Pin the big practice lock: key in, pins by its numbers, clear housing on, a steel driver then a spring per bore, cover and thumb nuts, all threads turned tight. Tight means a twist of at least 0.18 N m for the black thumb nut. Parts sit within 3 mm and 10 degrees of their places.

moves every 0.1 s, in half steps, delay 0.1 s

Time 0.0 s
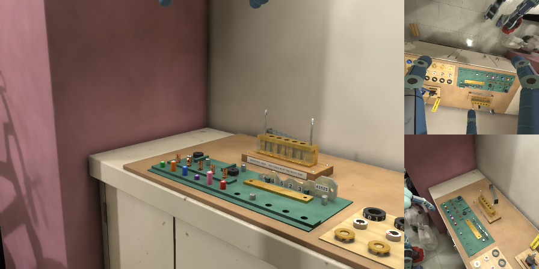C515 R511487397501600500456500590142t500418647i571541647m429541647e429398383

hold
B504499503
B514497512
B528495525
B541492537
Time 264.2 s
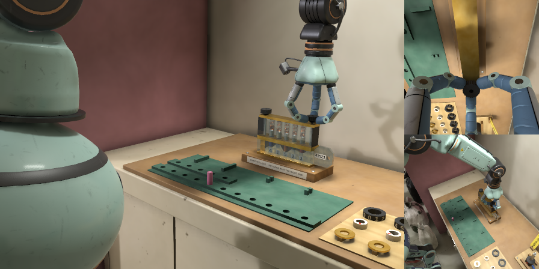C515 R565550481500600500600500499021t500481631i516508631m484508631e509435440

R498500502500604500500
R498500502500606500500
R498500502498604498500
R498500502498604498500
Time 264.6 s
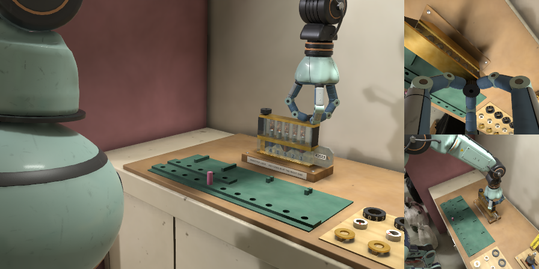C515 R565550481499600500570501429021t500481631i516508631m484508631e509435440

R498500502500604500500
R498500502500606500500
R498500502498604500500
R500500502498602500500
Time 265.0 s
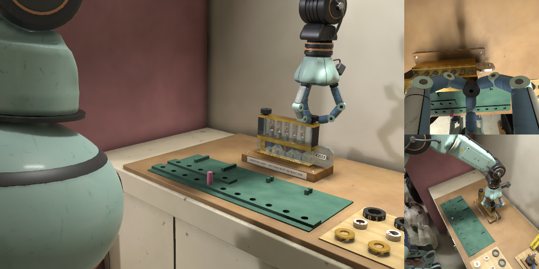C515 R564550481499600500500500400021t500481631i516508631m484508631e509435440

R500500502498604498500
R500500502500598498500
R500500502500560500500
R500500500500522500500
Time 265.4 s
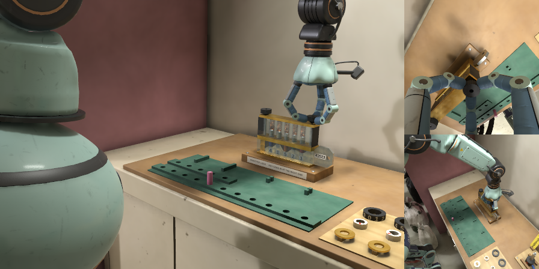C515 R564550481500600500438500421021t500481631i516509631m484508631e509434440

hold
hold
R500500502500494500500t500505497i494495496m505495497
R500500502500490500500t500502499i498498499m502498499
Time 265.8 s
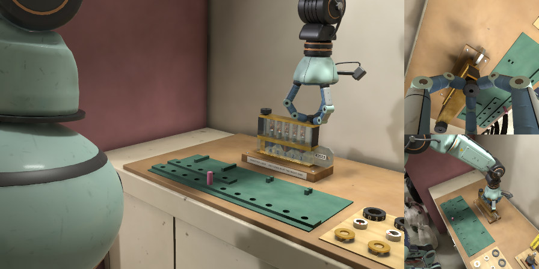C515 R564550481500600501431500427021t500481631i516508631m484508631e509434440

R500500500500484500500t500499500i501500500m499500500
R500500500500474500500t500497500i502501500m497501500
R500500500500442500500t500497500i502501500
R500500500500410502500
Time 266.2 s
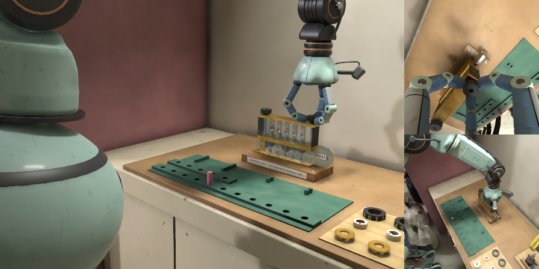C515 R564550481500600501445501416026t500478632i518510632m482508631e509434440

R500500500500394502500
R500502500500390500500m500501500
R500500500502390500500
R500500500502388500500m499501500
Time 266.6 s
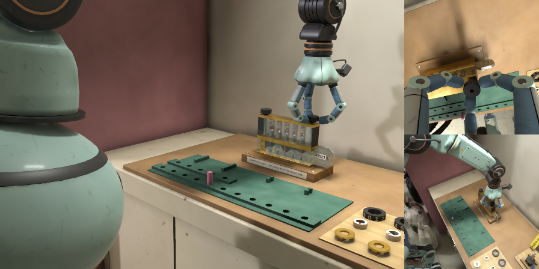C515 R564550481500600500520500402028t500477632i519510632m481509631e509435440

R500500500502388500500
R500500500500390500500
R500500500500390500500i501501500m500501500
R500500500500390502500
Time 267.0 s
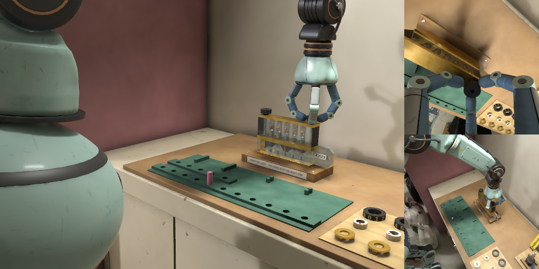C515 R564550481500600500586500449029t500477632i519510632m480510631e509434440

R500500500500390502500t500500501m500501501
R500500500502390500500m499501501
R500500500502390500500
R500500500500390500500
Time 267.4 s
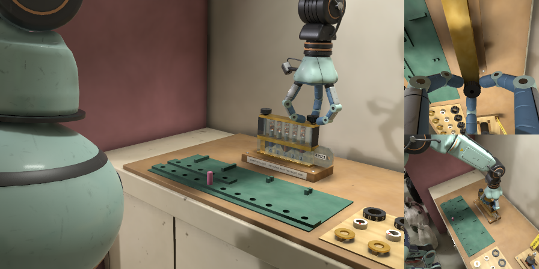C515 R564550481500600501596500528030t500477632i520511632m480511632e509434440

R500500500500388500500
R500500500500390502500
R500500500500390502500
R500500500502390500500
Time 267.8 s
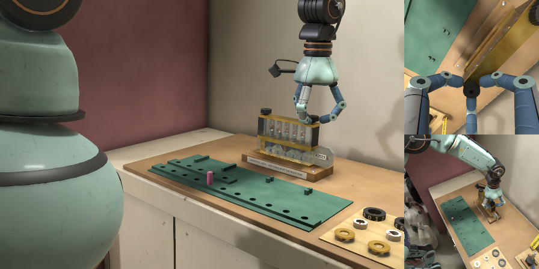C515 R564550481500600500545500589030t500477632i520511632m480511632e509435440

R500500500502388500500
R500500500500390500500
R500500500500390500500
R500500500500388500500
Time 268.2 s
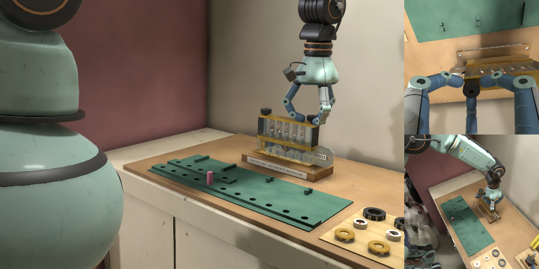C515 R564550481500600500465500594030t500477632i520511632m480511632e509434440

R500500500500388500500
R500500500502390500500
R500500500502390502500
R500500500500388500500
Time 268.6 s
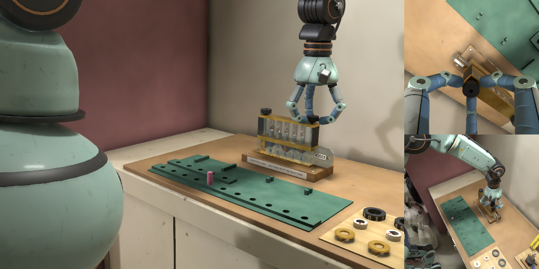C515 R564550481500600501407500537030t500477632i520511632m480511632e509434440

R500500500500390500500
R500500500500396500500
R500500500500436500500
R500500500500476500500
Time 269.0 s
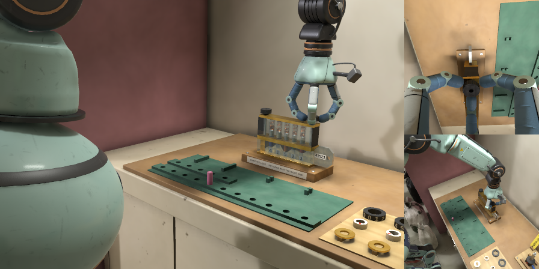C515 R564550481500600500407500463030t500477632i520511632m480511632e509435440

R500500500
hold
Rt500505500i496498500m504498500
R500500500500506500500
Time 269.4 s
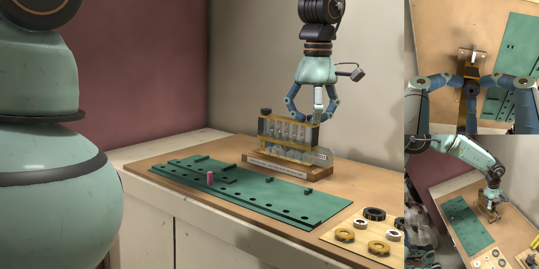C515 R564550481500600500409500459030t500477632i520511632m480511632e509435440

R500500500500510500500t500505500i496498500m504498500
R500500500500516500500t500499500i500501500m504498500
R500500500500526500500t500500499i498499499m502499499
R498500500500558500500t500504497i494497496m505497496
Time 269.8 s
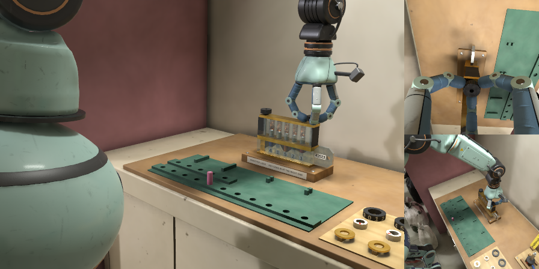C515 R565550481500600500405500467024t500480633i518510633m484510633e509435440

R500500500500592500500t500506496i492495495m507496495
R500500500500608500500
R500500500500610500500t500506496i492496495m507495495
R500500500498610500500t500507497i491495495m507494495
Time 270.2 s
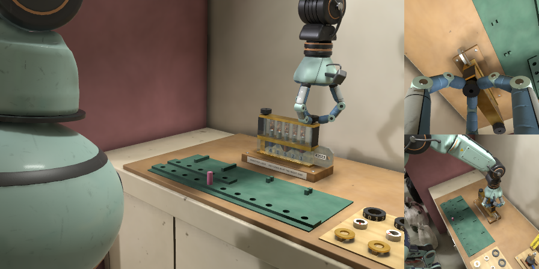C515 R564550481500600501409499543021t500481632i516509631m485510632e509435440

R500500500498610500500t500507496m508493494
R500498500498610500500
R500498500500610500500
R500500500500610498500
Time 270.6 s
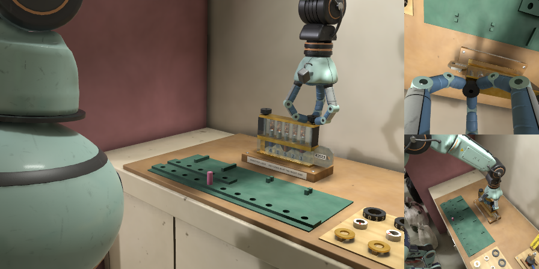C515 R565550481499600500460500592021t500481632i516508632m485509632e509435440

R500498498498610498500
R498498498498610500500
R498500500500612500500
R498500498500612500500
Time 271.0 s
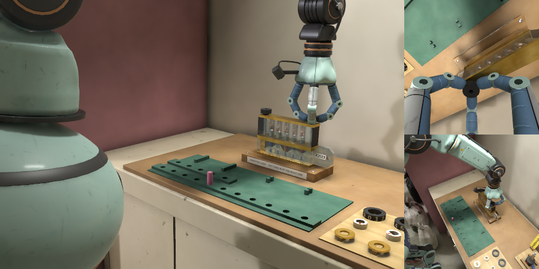C515 R565550481500600500550500587021t500481631i515509632m484509632e509435440

R498498498500610500500
R498500500500610500500
R498500500500610500500
R498498500498612500500
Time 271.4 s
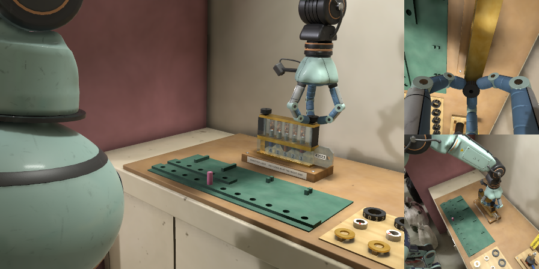C515 R565550481500600501595500532021t500481631i515509632m484510632e509435440

R498498500498610500500
R498500500498612500500
R498500500500610498500
R498498500500610498500t500506498i491495494m508492494
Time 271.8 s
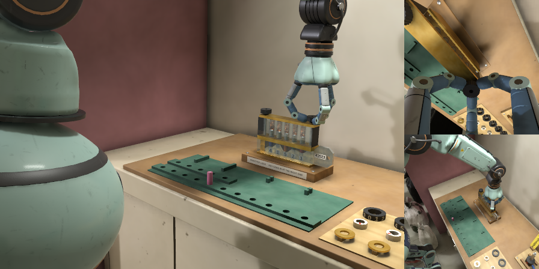C515 R565550481500600500582500443021t500481631i516509632m485510632e509435440

R498498500500610500500
R498500500498610500500
R498500502498610500500
R498498502498610500500
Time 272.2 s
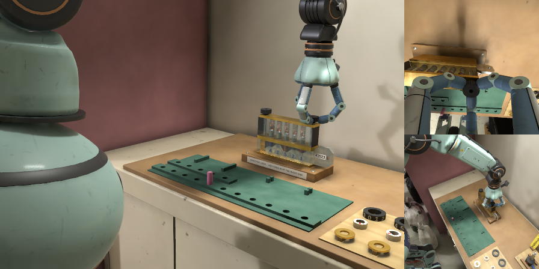C515 R565550481499600500514500401021t500481632i515509632m484509632e510435440

R498498502500610498500
R498498502498612498500
R498498502498602500500
R500498502500566500500
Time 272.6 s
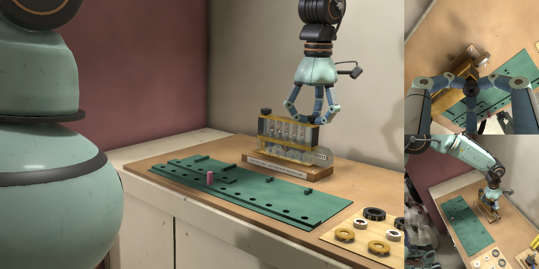C515 R564550481500600500439500421021t500481633i516509632m484508632e509435440

hold
hold
hold
R500498502500496500500t500503498i496497497m504496497
R500498502500490500500t500499500i499500500m501500500
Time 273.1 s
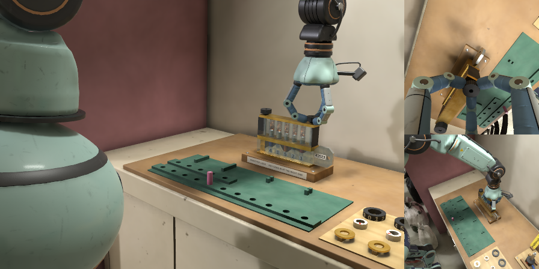C515 R564550481500600501431500427021t500481633i516509632m484508632e509435440

R500498502500484500500t500498500i502501500m498501500
R500500502500474500500t500496500i503502500m496502500
R500500500500442500500
R500500500500408500500
